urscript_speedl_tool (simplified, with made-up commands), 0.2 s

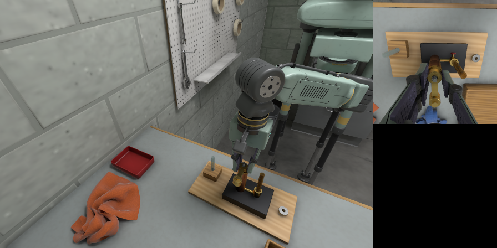R 127 409 340, 0 100 0, 85 0 -53, 22. Base. Camera 559, -4 61 79, 100 7 0

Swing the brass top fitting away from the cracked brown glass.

speedl(in_tool([0.000, 0.002, 0.003, 0.00, 0.00, 0.00]), a=5)
rq_move(186)
set_base([0.000, 0.000, 0.00])
